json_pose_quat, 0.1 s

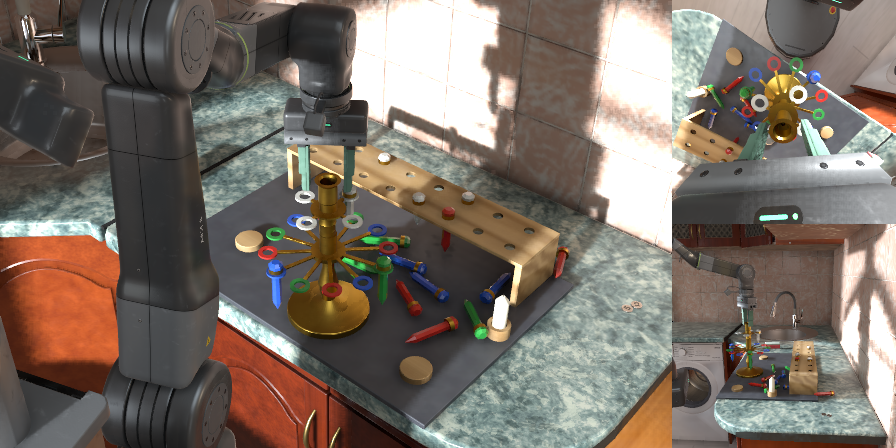R 464 -28 256, 0 0 -100, -32 95 0, 48. Base. Camera -538 -454 996, 74 30 -60, 38 -92 0
{"arm": {"position": [0.464, -0.028, 0.256], "rotation": [0.001, -0.160, 0.987, -0.002], "gripper": 0.048}, "base": [0.000, 0.000, 0.000]}

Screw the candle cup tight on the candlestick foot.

{"arm": {"position": [0.464, -0.028, 0.255], "rotation": [0.001, -0.254, 0.967, -0.002]}}
